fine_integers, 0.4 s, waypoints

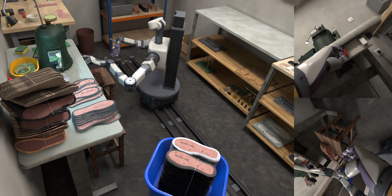R 519 -25 532, -3 95 31, 11 31 -94, 47, tips 15 16 124, 21 78 125, 4 77 125, -12 78 122, -27 80 110. L 626 412 633, 83 38 -41, -38 -17 -91, 0, tips 33 -78 95, 29 -109 122, 5 -40 64, -10 -37 59, -22 -38 55. Base. Camera -174 1946 1706, 11 -75 -65, -98 -20 6
51893,-2508,53179,-12508,-942,-744,4658,1507,1607,12420,2100,7780,12520,403,7750,12527,-1244,7827,12180,-2723,7999,10952,62612,41163,63331,-17423,11214,-7201,0,3276,-7772,9477,2915,-10950,12157,535,-4033,6406,-1004,-3732,5906,-2215,-3778,5484,0,0,0

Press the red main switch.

51902,-2499,53165,-12510,-940,-742,4689,1526,1620,12421,2096,7791,12519,405,7756,12523,-1247,7786,12173,-2722,8003,10950,61703,40525,63308,-17540,11261,-7135,0,3267,-7766,9475,2822,-10980,12120,532,-4035,6395,-1018,-3759,5893,-2198,-3780,5484,-2,9,4
